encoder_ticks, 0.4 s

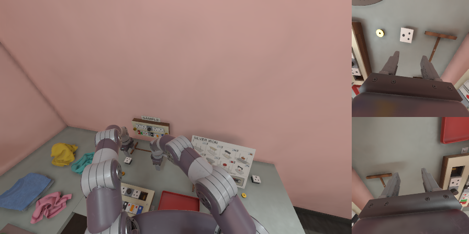R joints -39 55 24 60 0 41 -42, 446 127 136, 1 0 -100, -99 15 -1, 58. L joints 20 58 23 53 0 45 -123, 546 369 133, 1 0 -100, 98 -22 1, 58. Torso joints 827. Base. Camera 25 6 914, 77 2 -63, 2 -100 0
1603,2669,2320,2735,2045,2512,1569,58,2277,2711,2315,2650,2050,2556,652,58,827,0,0,2048

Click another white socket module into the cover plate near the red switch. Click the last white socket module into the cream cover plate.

1604,2670,2319,2733,2045,2513,1568,58,2276,2714,2313,2647,2050,2558,653,58,827,0,0,2048
